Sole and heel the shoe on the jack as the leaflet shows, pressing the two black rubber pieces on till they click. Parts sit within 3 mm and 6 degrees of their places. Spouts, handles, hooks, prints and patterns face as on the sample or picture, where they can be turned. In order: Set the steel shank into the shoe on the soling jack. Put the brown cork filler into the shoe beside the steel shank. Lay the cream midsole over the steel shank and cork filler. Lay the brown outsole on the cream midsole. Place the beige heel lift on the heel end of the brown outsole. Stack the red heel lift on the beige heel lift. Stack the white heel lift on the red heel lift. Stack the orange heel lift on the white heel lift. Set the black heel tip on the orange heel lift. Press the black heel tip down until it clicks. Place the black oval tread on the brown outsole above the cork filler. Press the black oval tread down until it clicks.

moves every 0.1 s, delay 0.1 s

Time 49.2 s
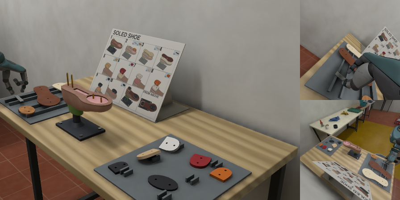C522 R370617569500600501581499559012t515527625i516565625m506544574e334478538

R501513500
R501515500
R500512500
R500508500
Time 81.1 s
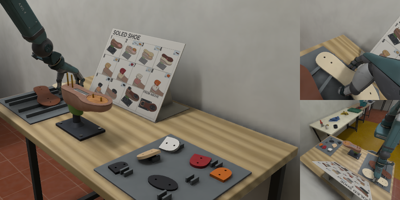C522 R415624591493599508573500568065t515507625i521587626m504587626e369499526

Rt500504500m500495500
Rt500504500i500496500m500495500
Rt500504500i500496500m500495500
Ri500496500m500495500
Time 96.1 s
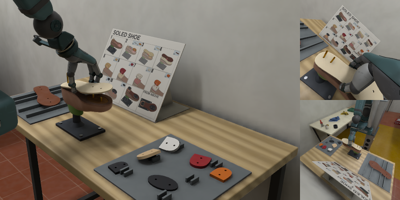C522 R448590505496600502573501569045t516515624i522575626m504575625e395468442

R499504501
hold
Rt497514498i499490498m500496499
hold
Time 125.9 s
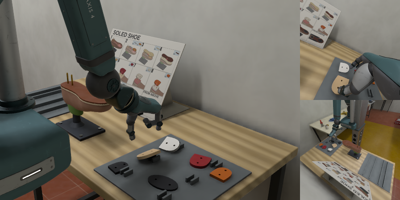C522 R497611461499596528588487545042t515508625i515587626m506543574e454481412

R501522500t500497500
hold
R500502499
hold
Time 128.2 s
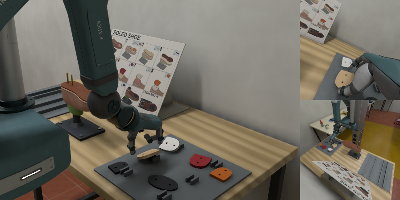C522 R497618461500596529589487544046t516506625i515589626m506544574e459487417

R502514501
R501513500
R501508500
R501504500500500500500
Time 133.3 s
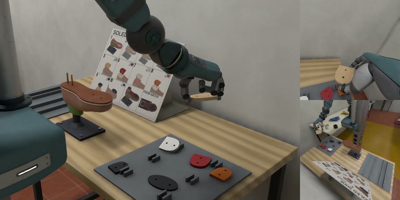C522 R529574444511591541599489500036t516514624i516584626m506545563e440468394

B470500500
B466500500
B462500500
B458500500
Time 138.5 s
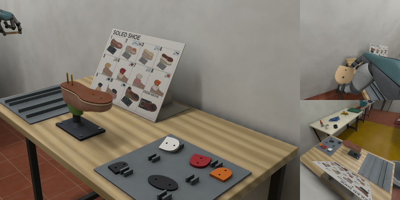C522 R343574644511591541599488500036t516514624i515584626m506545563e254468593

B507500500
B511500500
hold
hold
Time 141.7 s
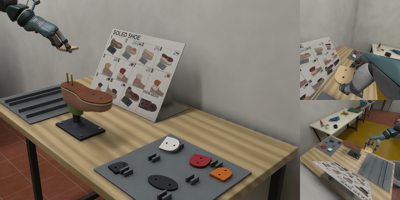C522 R426570542544583535567496426036t516514624i515584626m506545563e299505560

R512519445502509499500
R509519452501508499500
R507518460501506499500
R504513475500504499500t499515498
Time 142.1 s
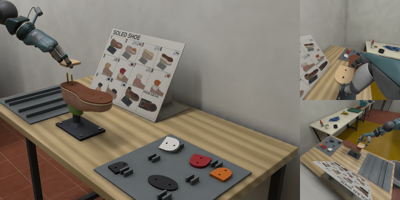C522 R430578522548582532559497419036t516514624i515584626m506545563e303519552

R501509487500502499500
hold
R499501499
hold
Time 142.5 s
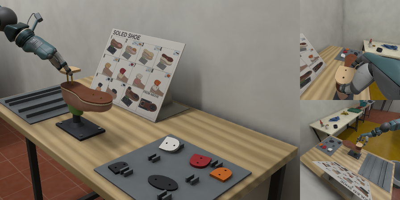C522 R431580519549581531558497418036t514514624i515584626m506545563e304522551

hold
hold
R501501499501501500500
R502502499
R502504499501501500500
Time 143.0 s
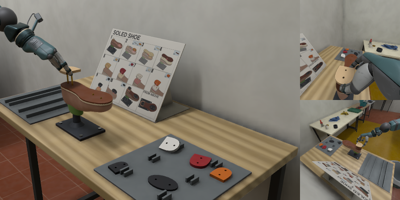C522 R431581519549581532557497418036t514514624i515584626m506545563e304523551

R501503500
R500503500
R500502500t502515498
R500503500
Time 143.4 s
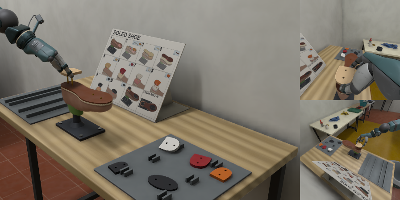C522 R431582519549581532557498418036t514514624i515584626m506545563e304524551

R500503500
hold
hold
R500501500
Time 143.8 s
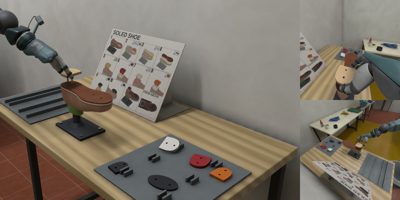C522 R431583519550581532557498418036t515514624i515584626m506545563e304525551

hold
R500502500
R501506500500500502500
R501511500501500503500
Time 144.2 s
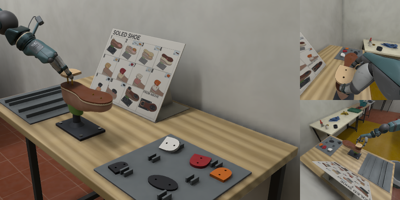C522 R431583519549581532557498418036t515514624i515584626m506545563e305526550

R501513500501500503500
R500512501
R500512501
R500512500
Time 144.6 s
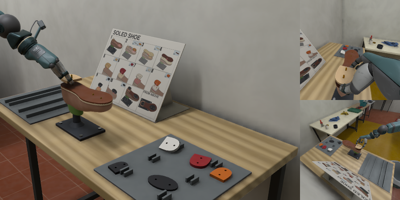C522 R431588519547582533557501418036t515514624i515584626m506545563e305530550

R500508500
hold
hold
R501502501t501508500i500493500
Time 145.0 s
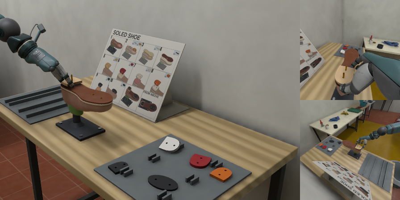C522 R431590518547582533557500418036t515514624i516584626m506545563e306530550

R501500502t500501500i500501500
Rt500498500i500503500
R500500502t500497500i500504500
Rt500492500i500506500m500499503
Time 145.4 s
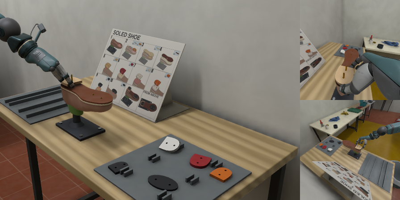C522 R431590519547582533557500418039t515512624i516586626m506545563e306530550

R500499500i500506500m500500506
R500495500i499505500m500500506
R500490500i500501500m500500506
R500487500i500497500m500499505
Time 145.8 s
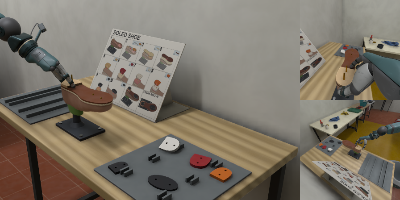C522 R431588519547582533557501418049t515505625i515593626m506544569e305530550

R499487500m500499504
R496484503m500500503
R493479508499499500500i500499500
R493475519498496501500m500500501
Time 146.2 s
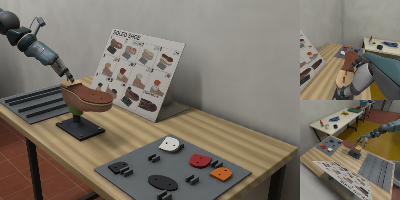C522 R430583520547582533557501418047t515504625i515590626m506544574e304523551

R496476529498494502500
R500485531498494503500
R502495527498494502500
R502500516
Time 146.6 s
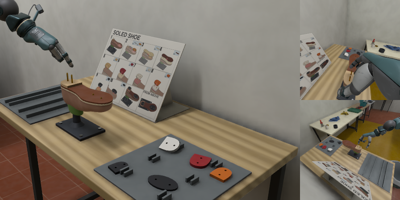C522 R429575530542584534563500423047t515504625i515589626m506544574e303515556

R501500507
hold
hold
Rt501500500
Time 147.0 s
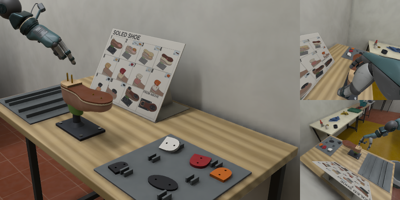C522 R429575533541584534565499424047t515504625i515589626m506544574e303515556

Rt516509501i500509498m500500505
Rt544532494i503522494m498511531
Rt555557478i507540483m497554551
Rt538574460i509542476m498597529
Rt500572454i508527482m500598495
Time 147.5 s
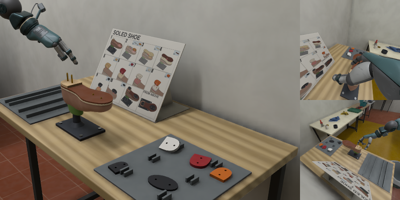C522 R429575533541584534565499424038t567543614i520620616m503571621e303515556

Rt485546469
Rt486520486i502506494m501512491
Rt493503500i498494506m500496503
Rt495488508i491465523m499458519
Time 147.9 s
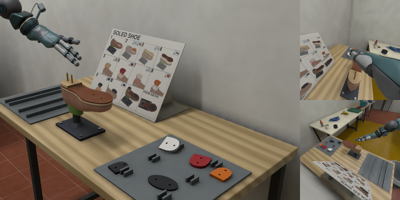C522 R429575533541584534565499424028t561600576i526641600m504647608e303515556

Rt488473512i490430528m500414502
Rt477460508i495423516m502407467
Rt469457497i500442502m503440450
Rt475468493i501470496m502480463
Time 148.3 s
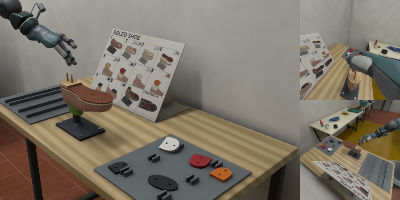C522 R429575533541584534565499424000t542570588i516567629m505552599e303515556

Rt487483494i500490498
Rt495496497i500495499m500499496
Rt498498499i500498499
Rt498498499i500498499 B503500500
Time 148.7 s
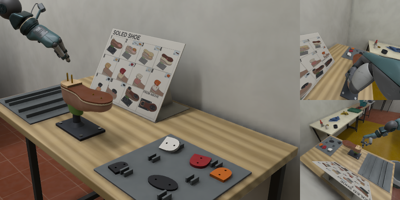C522 R429575533541584534565499424000t523546581i517550625m506544575e303515556

B508500500
B514500500
R501501499500500501500t499500500 B520500500
Ri500502501 B526500500
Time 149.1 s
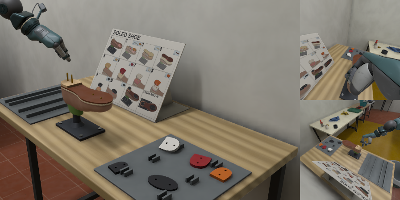C522 R432575530541584534565499424000t522544580i518546624m506544574e306515553

B532500500
B537500501
B542500501
B547500501
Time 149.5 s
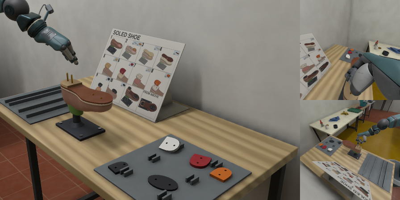C522 R441575521540585534565500424000t521544580i518548625m506544574e316516542

B552500500
B556500500
B561500500
B564500501
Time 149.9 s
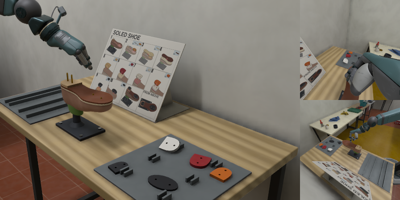C522 R456575505540585534565500424000t521544580i518548625m506544574e332516526

B568500501
B570500501
B573500500
B575500500
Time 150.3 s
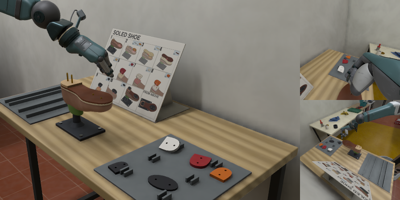C522 R475575485540585535565500424000t521544580i518548625m506544574e351516505

B577500500
B578500501
B579500501
B579500501
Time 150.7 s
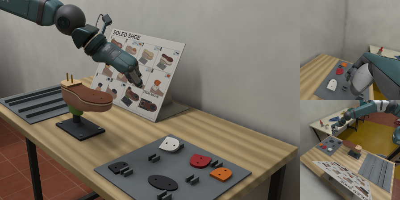C522 R497575462540585535565500424000t521544580i518548625m506544574e373516482

B579500501
B578500501
B577500501
B576500500
